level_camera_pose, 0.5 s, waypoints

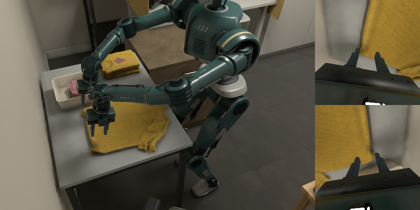R -322 886 974, -20 98 -7, -90 -21 -38, 45. L -252 903 802, -20 98 -8, 91 21 37, 44. Base. Camera 988, 0 68 73, 100 0 0
R420722494480598493410479462045 L437726451480598492591521537044 B500500500

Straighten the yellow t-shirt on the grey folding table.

R420720494480598493410479462045 L437724450481598493590520538044
